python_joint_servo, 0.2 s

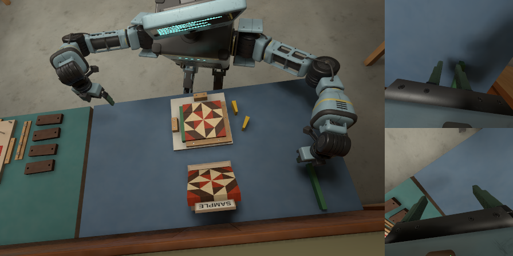R joints 142 67 -83 105 105 -112 41, 457 -381 172, -1 0 -100, 0 100 0, 110. L joints 143 64 -104 69 98 -96 21, 552 539 85, 0 -2 -100, -29 96 -2, 30. Torso joints 312. Base. Camera 823 200 937, -36 -16 -92, -20 98 -9
right.servo_j([2.485, 1.167, -1.452, 1.832, 1.830, -1.954, 0.724])
right.gripper.move(0.110)
left.servo_j([2.489, 1.111, -1.817, 1.202, 1.707, -1.677, 0.373])
left.gripper.move(0.030)
torso.move(0.312)
base.move(0.000, 0.000, 0.000)

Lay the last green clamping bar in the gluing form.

left.servo_j([2.449, 1.069, -1.802, 1.004, 1.685, -1.670, 0.216])
